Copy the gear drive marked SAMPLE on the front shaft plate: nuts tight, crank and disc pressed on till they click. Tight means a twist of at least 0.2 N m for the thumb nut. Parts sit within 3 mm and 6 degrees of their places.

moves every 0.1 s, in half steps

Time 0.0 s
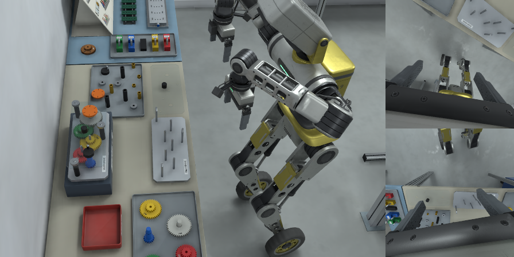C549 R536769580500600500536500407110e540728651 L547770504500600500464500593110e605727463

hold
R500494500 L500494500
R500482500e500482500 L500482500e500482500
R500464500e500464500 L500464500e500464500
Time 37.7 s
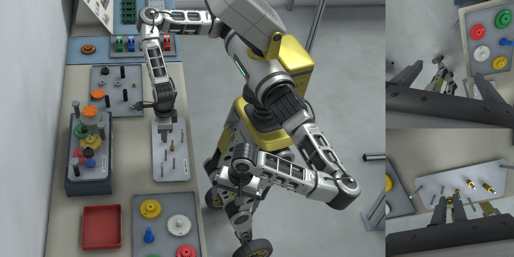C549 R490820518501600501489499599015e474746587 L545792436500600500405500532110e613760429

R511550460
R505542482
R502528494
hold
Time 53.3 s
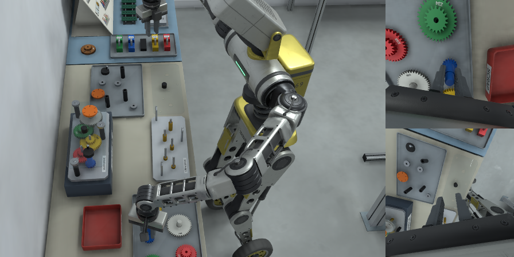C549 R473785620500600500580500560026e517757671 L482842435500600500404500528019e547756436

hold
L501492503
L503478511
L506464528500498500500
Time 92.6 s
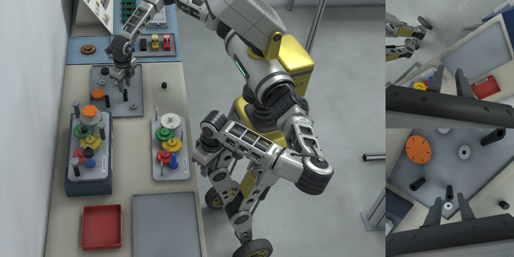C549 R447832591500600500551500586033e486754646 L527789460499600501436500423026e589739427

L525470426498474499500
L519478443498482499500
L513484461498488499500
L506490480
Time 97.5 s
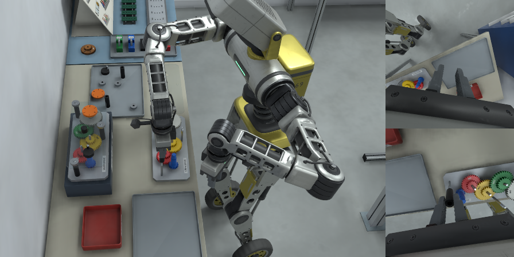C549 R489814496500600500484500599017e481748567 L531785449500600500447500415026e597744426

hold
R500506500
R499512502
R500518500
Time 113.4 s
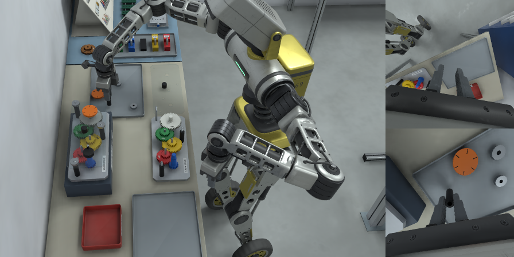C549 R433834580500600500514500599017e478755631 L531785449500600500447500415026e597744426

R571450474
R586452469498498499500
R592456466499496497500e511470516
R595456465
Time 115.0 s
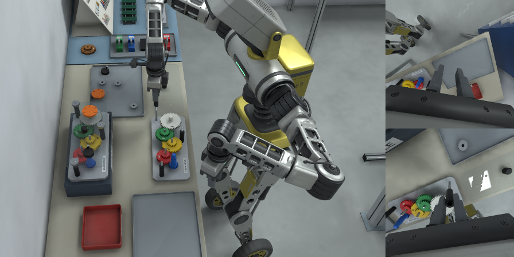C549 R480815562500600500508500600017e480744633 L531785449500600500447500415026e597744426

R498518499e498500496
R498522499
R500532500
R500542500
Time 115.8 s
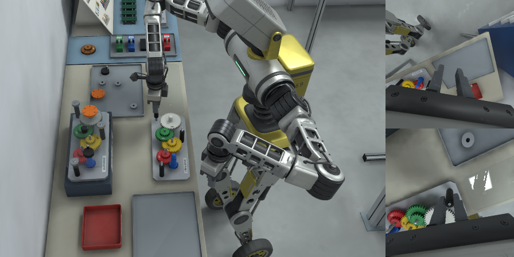C549 R480832562500600500508500600017e477751630 L531785449500600500447500415026e597744426

R500536500
R500524500
hold
R500502500
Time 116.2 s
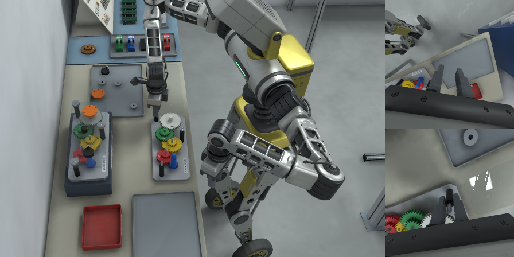C549 R480836562500600500508500600017e477753629 L531785449500600500447500415026e597744426

hold
hold
R500500500500500500521
hold
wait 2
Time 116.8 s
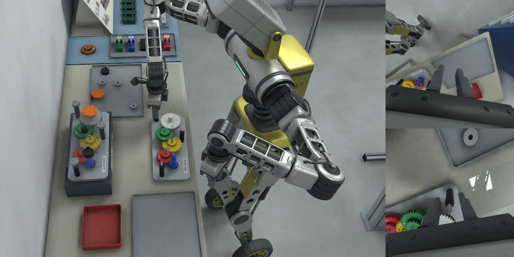C549 R480836562500600500508500600038e477753629 L531785449500600500447500415026e597744426

R500492500
R499478502
R500458507500502500500e508474514
R503440511e512464519
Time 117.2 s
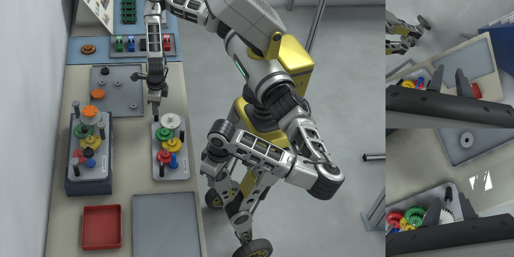C549 R480830563500600499509501600038e477751630 L531785449500600500447500415026e597744426

R503442528500506500500
R506462558502512501500
R508492581500516500500
R509520591501518498500
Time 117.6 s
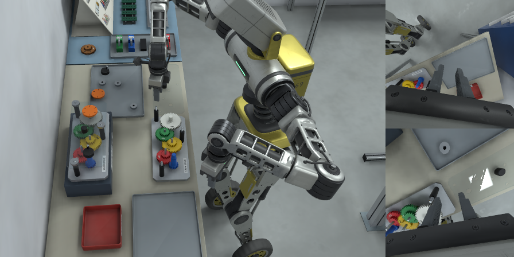C549 R482824576500600499518501598038e485748643 L531785449500600500447500415026e597744426

R511536592501518498500
R510540589500518500500
R510542589500518500500
R510542589502518501500
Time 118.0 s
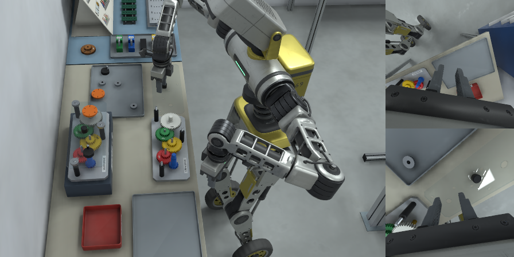C549 R484833595500600499531501595038e500755661 L531785449500600500447500415026e597744426

R509540584502518501500
R506534573500514500500
R506528558501512498500
R505520541503508499500
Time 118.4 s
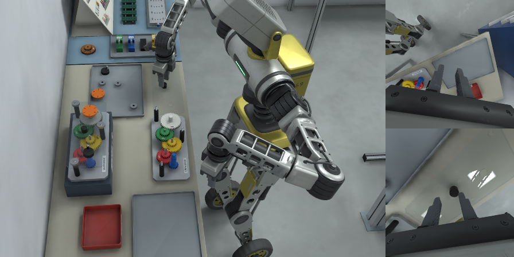C549 R486840610500600500541500591038e515759670 L531785449500600500447500415026e597744426

R502512523502504501500
R499504509
hold
hold
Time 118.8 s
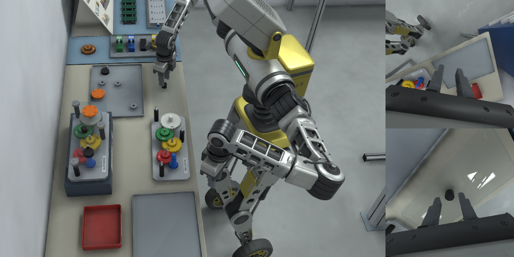C549 R486841612500600500542500591038e518760671 L531785449500600500447500415026e597744426

R500516500
R500532500
R502536501
R502528501
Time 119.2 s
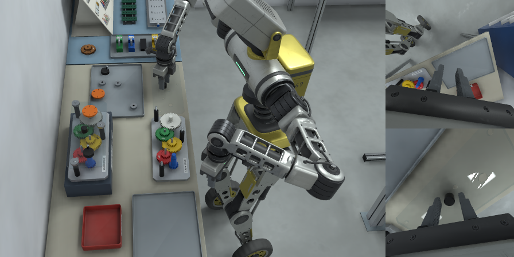C549 R486846612500600500542500591038e515760670 L531785449500600500447500415026e597744426

R500516500
hold
hold
hold
R500500500500500500462
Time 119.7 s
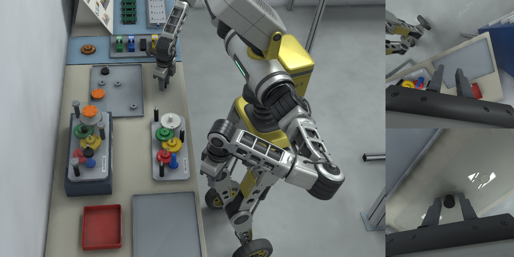C549 R486848612500600500542500591037e514760670 L531785449500600500447500415026e597744426

hold
hold
hold
R500490500
R501474498
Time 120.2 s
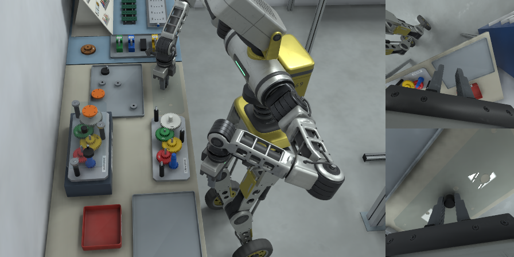C549 R486847612500600500542500591021e514760670 L531785449500600500447500415026e597744426

R500450496
R501426491
R501410484
R502400475
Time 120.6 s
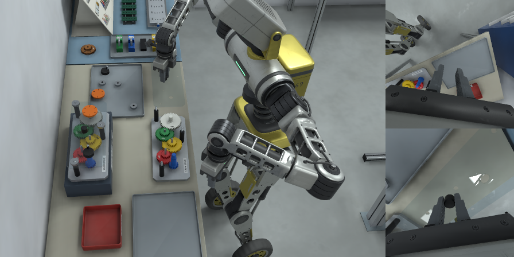C549 R486835611500600500542500591021e519760672 L531785449500600500447500415026e597744426

R502406459
R506420435500502500500
R507444414
R508470401
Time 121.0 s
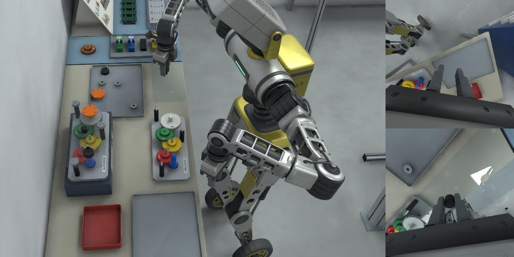C549 R487816597499600500543500590021e508756666 L531785449500600500447500415026e597744426

R509488392499500497500
R510496390
R508498389
R510500390497502501500
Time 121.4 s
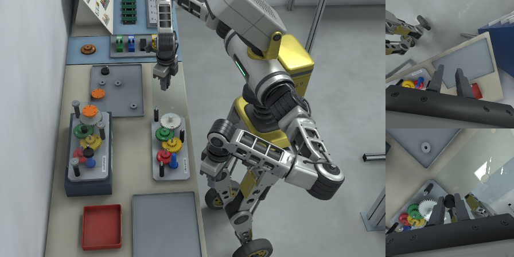C549 R489814574500600501543499590021e486750645 L531785449500600499447500415026e597744426

R510500390
R509500392
R507500391
R508500389500502500500
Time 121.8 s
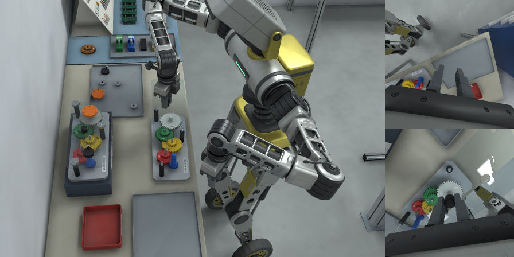C549 R491815551500600500544500590021e474749620 L531785449500600499447500415026e597744426

R507508398e483498395
R507522414
R502532440
R501534468
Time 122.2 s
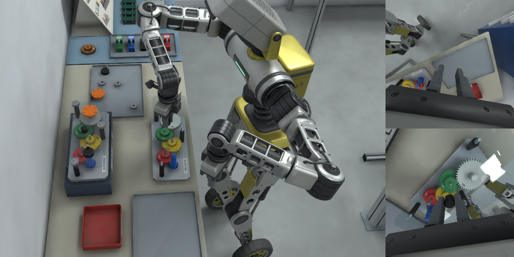C549 R493819533500600501544499590021e472751600 L531785449500600500447500415026e597744426

R499526487
hold
hold
R499498502
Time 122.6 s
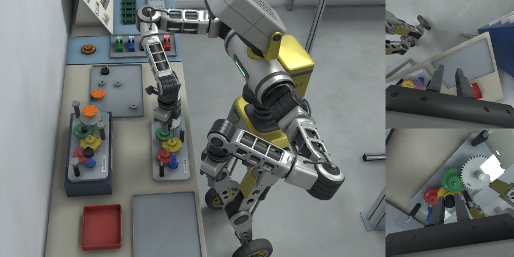C549 R492822531500600500544500590021e472753598 L531785449500600500447500415026e597744426

hold
hold
R500506500
R500514500
R500518500
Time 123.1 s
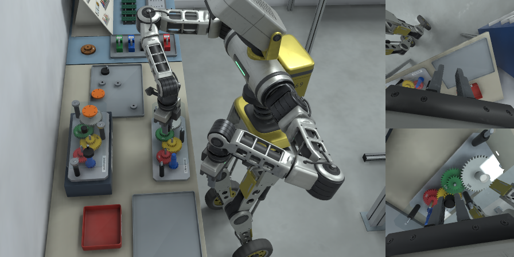C549 R492824531500600500544500590021e472753598 L531785449500600500447500415026e597744426

R500520500
R500518500
R502516501
R500514500
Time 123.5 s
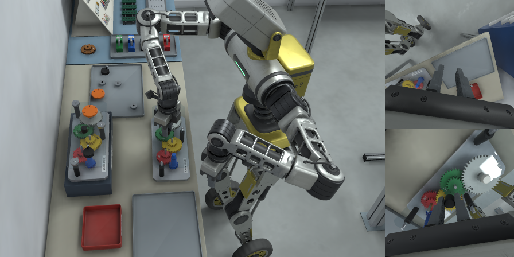C549 R492828531500600500544500590021e472756598 L531785449500600500447500415026e597744426

R500514500
hold
hold
hold
R500502500500500500521
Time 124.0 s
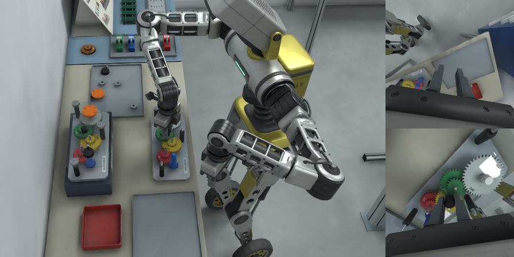C549 R492830531500600500544500590021e472757598 L531785449500600500447500415026e597744426

hold
hold
hold
R500490500
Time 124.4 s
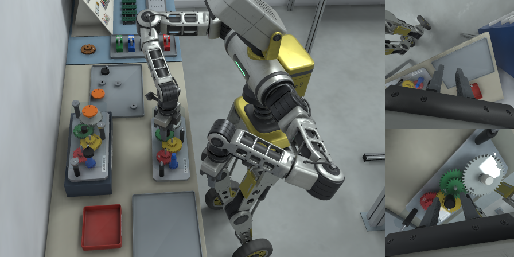C549 R492830531500600500544500590042e472757598 L531785449500600500447500415026e597744426

R499472502
R491460514500494500500
R477456533500486500500
R459466554500478500500
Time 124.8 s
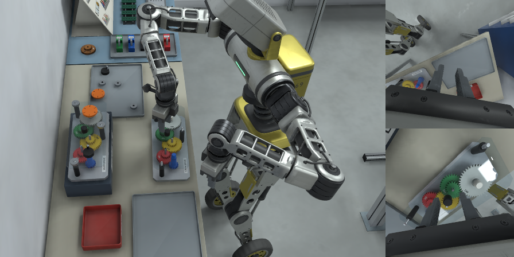C549 R489822536500600500538500592042e472753603 L531785449500600500447500415026e597744426

R444486574500470500500
R438504586501466498500e513496596
R436516590501466498500
R437526585500466500500
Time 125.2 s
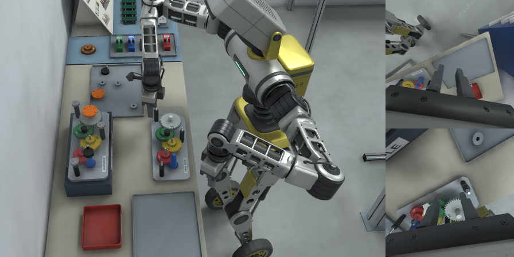C549 R476823554500600500515500599042e475752622 L531785449500600500447500415026e597744426

R440540580500466500500
R442552577500468500500
R443558575502470501500
R449558570501472503500
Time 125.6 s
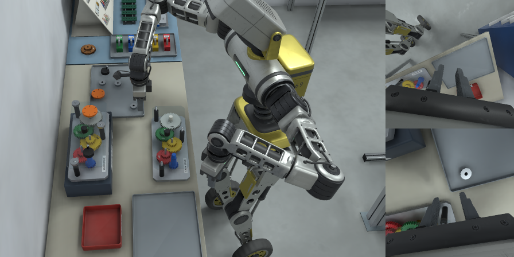C549 R465832568501600500494500600042e480757636 L531785449500600500447500415026e597744426

R454554561499474502500e517514532
R464544550500480500500e512506522
R473530535500486500500
R484518521500490500500
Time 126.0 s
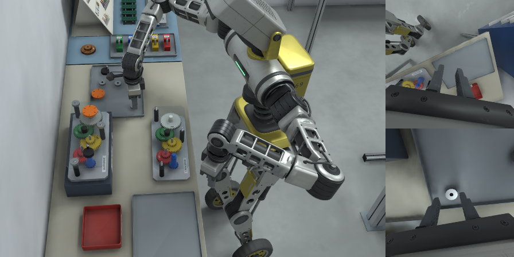C549 R457842580501600500478500598042e483760641 L531785449500600500447500415026e597744426

hold
hold
hold
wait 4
R501510498
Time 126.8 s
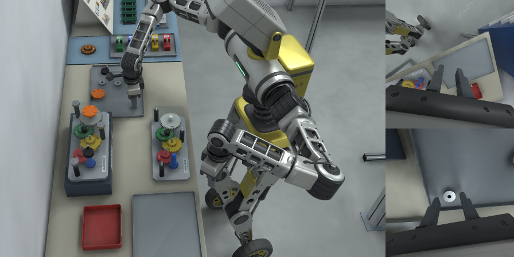C549 R456843580500600500477500597042e483760642 L531785449500600500447500415026e597744426

R501522498
R501524498
R500518500
R500510500
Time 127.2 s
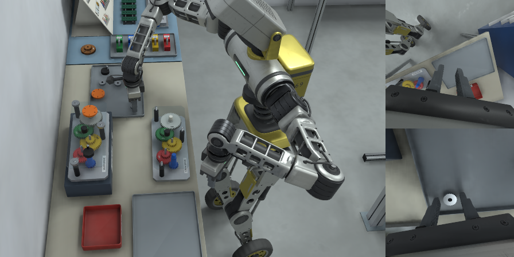C549 R456847580500600500477500597042e482762640 L531785449500600500447500415026e597744426

hold
hold
hold
R500500500500500500460
R500500500500500500460
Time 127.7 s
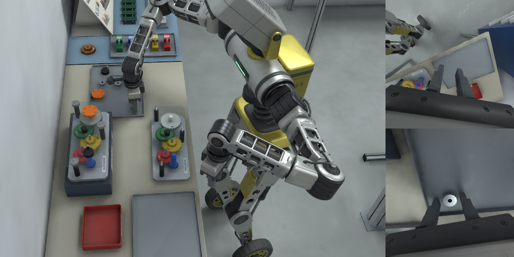C549 R456848580500600500477500597034e482762640 L531785449500600500447500415026e597744426

R500500500500500500466
hold
R503492499
R504480498
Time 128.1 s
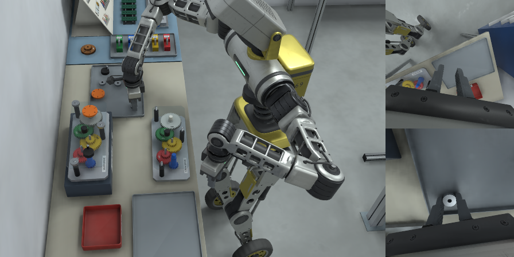C549 R457847580500600500477500597026e482762640 L531785449500600500447500415026e597744426

R511462490500496500500
R522448483500490500500
R536440473500486500500
R547436466500484500500
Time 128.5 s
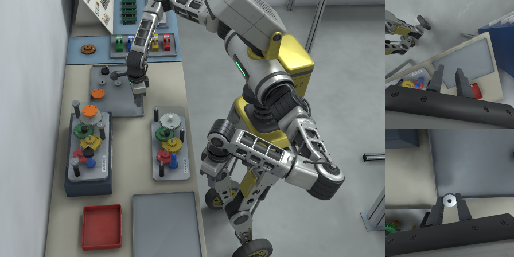C549 R463835576500600500469500595026e483758642 L531785449500600500447500415026e597744426

R554434459500480500500
R558438456500478500500
R558450456501478498500e485474474
R554470459501480498500e483480463
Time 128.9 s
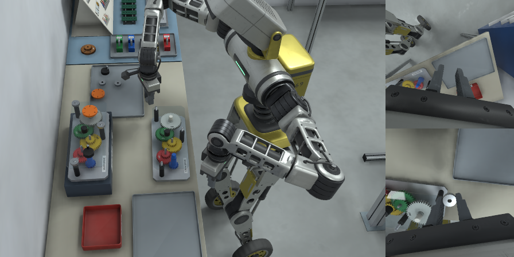C549 R475823567500600500455500589026e481753638 L531784449500600500447500415026e597744426

R545486467500484500500
R531500477500488500500
R517502487
R508504495498498499500
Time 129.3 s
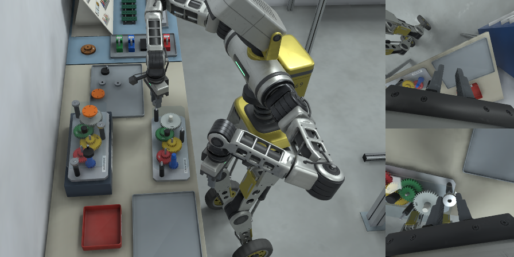C549 R480823562500600500449500586026e478752633 L531785449500600500447500415026e597744426

hold
R500500500
hold
R500504500
R498510499
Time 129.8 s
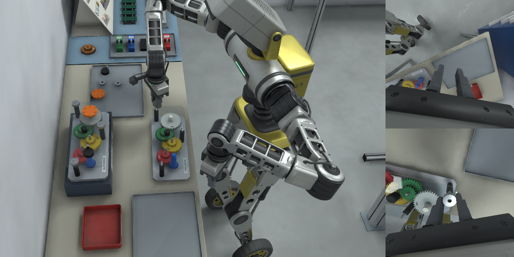C549 R481823562500600500448500586026e478752633 L531785449500600500447500415026e597744426

R498516499
R500516500
R500516500
R500518500
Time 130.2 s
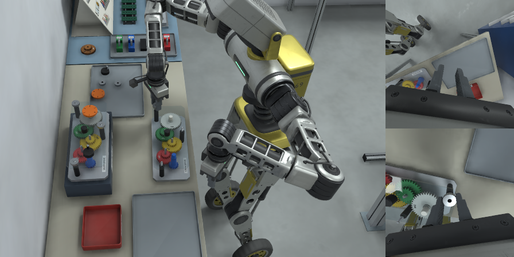C549 R481827562500600500449500586026e478754632 L531785449500600500447500415026e597744426

R500516500
hold
R500502500
hold
hold
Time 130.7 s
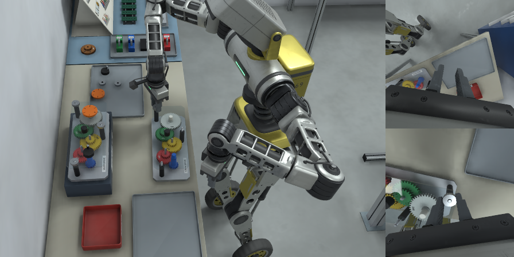C549 R480828562500600500449500586026e478755632 L531785449500600500447500415026e597744426

R500502500500538500500
R498502499500578500500
R498502499500594500500e499502497
R498502499500596500500
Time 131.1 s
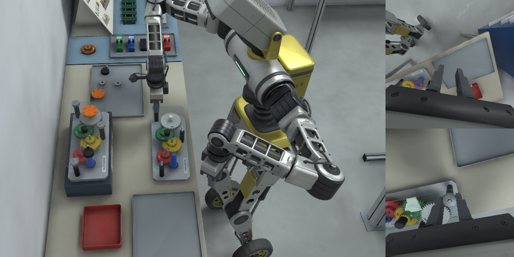C549 R481828562500600500490500600026e478756632 L531785449500600500447500415026e597744426

R498502499500596500500
R500502500500596500500
R499502502500596500500e501500503
R499500502500596500500
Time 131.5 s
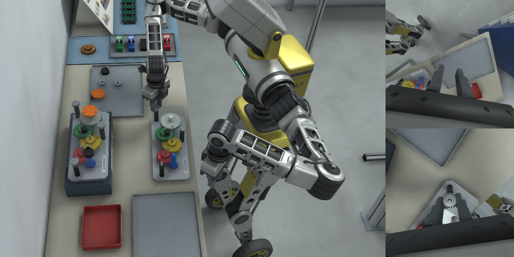C549 R480828562500600500564500577026e478756632 L531785449500600500447500415026e597744426

R499500502500596500500
R499500502500590500500
R499500502500556500500
R499500502500522500500
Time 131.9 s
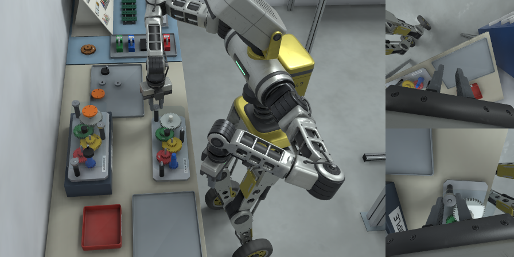C549 R480828562500600500594500535026e478758633 L531785449500600500447500415026e597744426

hold
hold
R499500502500498500512
hold
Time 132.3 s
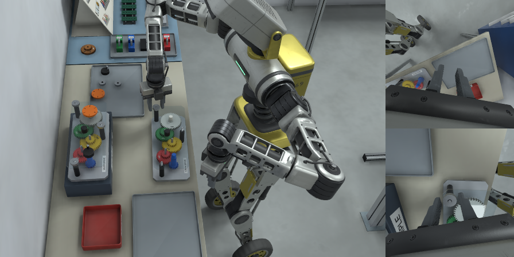C549 R480829562500600500594500535038e478758633 L531785449500600500447500415026e597744426

hold
hold
R501500498500492500500
R500500500500456500500e498492496
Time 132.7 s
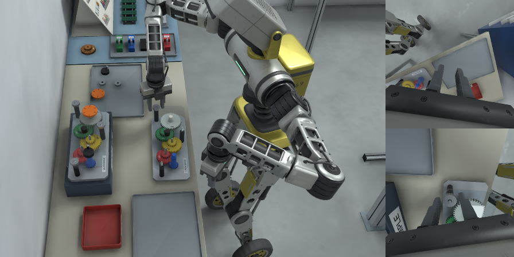C549 R480829562500600500593500537038e478758633 L531785449500600500447500415026e597744426

R500500500500418500500
R500500500500400500500
R500500500500396500500
R500500500500394500500e500492496
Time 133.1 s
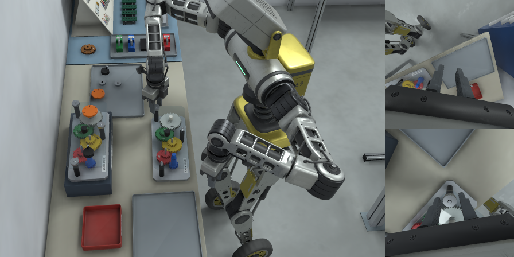C549 R480829562500600500541500591038e478757632 L531785449500600500447500415026e597744426

R500500500500394500500 Le502500501
R501500498500394500500
R500500500500394500500
R502502501500394500500
